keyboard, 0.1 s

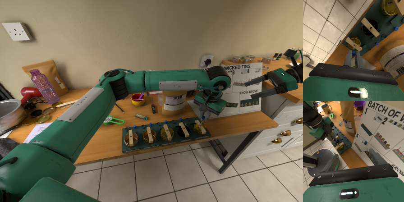R 447 284 443, -72 64 27, 35 0 94, 100. L 247 397 384, 10 99 9, -67 0 75, 12. Base. Head 18 38. Camera 517, 0 62 79, 100 0 0

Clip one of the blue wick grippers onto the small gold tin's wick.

L> f2 x12
